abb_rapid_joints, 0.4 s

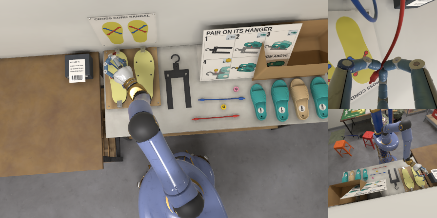R joints -10 53 -10 107 -13 -66 -36, 737 84 954, 96 27 -11, -13 74 66, 5, tips 0 -12 132, 9 6 132, -7 5 131. Torso joints 537. Base. Camera 230 20 2160, 16 -6 -98, -37 -93 -1
MoveAbsJ [-10.2,53.3,-9.9,106.8,-13.3,-65.8,-35.8], vmax, fine, tool0;
g_MoveTo 5.0;
Set_thumb [0.0,-12.2,132.2];
Set_index [9.1,5.9,132.1];
Set_middle [-6.6,5.3,131.3];
Set_torso [537.0];
Set_base [0.0,0.0,0.0];

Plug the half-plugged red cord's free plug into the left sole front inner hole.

MoveAbsJ [3.6,56.9,-3.7,98.8,-37.4,-63.1,-3.1], vmax, fine, tool0;
g_MoveTo 0.0;
Set_thumb [0.0,-6.6,128.6];
Set_index [2.8,1.9,127.5];
Set_middle [-1.0,1.2,127.1];
Set_base [0.0,-0.1,0.0];
